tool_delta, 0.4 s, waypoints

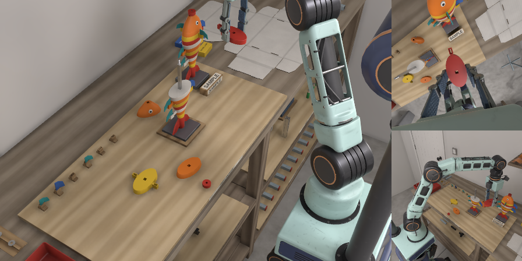R 111 804 1243, 0 100 0, 75 0 66, 52. Base. Camera 1121, 0 70 71, 100 0 0

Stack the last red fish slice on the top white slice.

R504463485500500535496 B500500500
